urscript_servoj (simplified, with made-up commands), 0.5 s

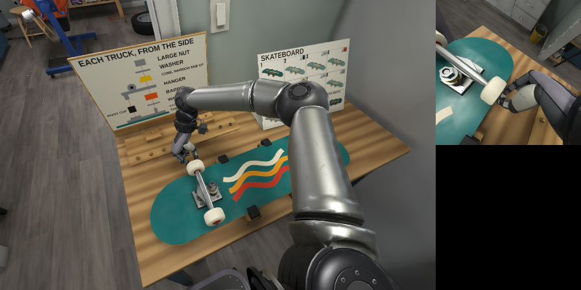R joints 105 34 57 81 -49 -71 -47, 468 -105 106, -35 -33 -88, 2 93 -36, 2, tips 12 27 104, 13 47 105, 6 37 53, -8 36 47. Torso joints 790. Base. Head -25 52. Camera 120 -35 636, 56 -26 -79, -42 -91 0
servoj([1.8303, 0.5941, 1.0032, 1.4219, -0.8492, -1.2405, -0.8158])
rq_move(247)
set_thumb([0.012, 0.027, 0.104])
set_index([0.013, 0.047, 0.105])
set_middle([0.006, 0.037, 0.053])
set_ring([-0.008, 0.036, 0.047])
set_torso([0.790])
set_base([0.000, 0.000, 0.0000])
set_head([-0.4351, 0.9058])

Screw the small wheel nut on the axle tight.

servoj([1.8898, 0.4236, 0.9020, 1.3895, -0.9306, -1.3094, -0.6446])
rq_move(253)
set_thumb([0.014, 0.045, 0.097])
set_index([0.017, 0.028, 0.097])
set_middle([0.005, 0.038, 0.053])
set_base([0.000, 0.000, -0.0002])
